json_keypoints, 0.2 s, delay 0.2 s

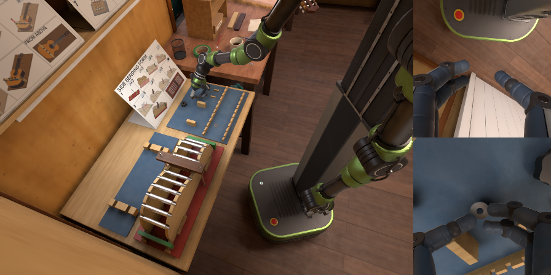R 450 -505 826, 0 0 -100, -89 -45 0, 8, tips 0 -15 129, 12 14 131, -12 7 130. L 35 219 661, 0 0 -100, -100 0 0, 34, tips 0 26 146, 12 -25 147, -12 -25 147. Base. Camera 483 480 1846, -1 -56 -83, -98 17 -10
{"right": {"points": [449.9, -505.1, 945.7, 462.4, -498.8, 825.7, 437.0, -511.7, 825.8], "thumb": [0.0, -15.0, 129.1], "index": [11.5, 14.2, 131.1], "middle": [-11.5, 6.9, 129.7]}, "left": {"points": [35.0, 218.9, 781.0, 7.8, 219.4, 661.0, 61.4, 219.4, 660.9], "thumb": [0.0, 25.7, 145.6], "index": [11.5, -25.0, 146.6], "middle": [-11.5, -25.0, 146.6]}, "base": [0.0, 0.0, 0.000]}

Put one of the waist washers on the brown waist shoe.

{"right": {"points": [487.9, -425.4, 1003.0, 496.3, -420.6, 882.9, 478.9, -430.5, 883.0], "thumb": [0.0, -12.6, 127.9], "index": [11.5, 10.2, 129.0], "middle": [-11.5, 7.1, 130.2]}, "left": {"points": [34.9, 219.2, 780.8, 7.6, 219.5, 660.9, 61.7, 219.5, 660.8], "thumb": [0.0, 26.2, 145.8], "index": [11.5, -25.3, 146.7], "middle": [-11.5, -25.3, 146.7]}, "base": [-0.1, 0.0, 0.001]}
